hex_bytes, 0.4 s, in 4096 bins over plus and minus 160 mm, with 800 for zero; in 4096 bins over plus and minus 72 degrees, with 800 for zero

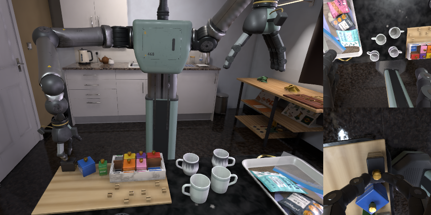R -398 482 671, -1 100 6, -8 -6 100, 18, tips 0 -20 145, 23 102 129, 0 16 146, -23 101 130. L 274 67 558, 0 100 0, -100 0 4, 126, tips 0 76 145, 23 -74 147, 0 -74 147, -23 -74 147. Base. Camera 1322, 1 35 94, 100 -2 0

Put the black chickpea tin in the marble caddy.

80B7FA849800800800E188008088178008357D880086682480081F7E3800800800800800800000800800800800800800800800800800800800800800800
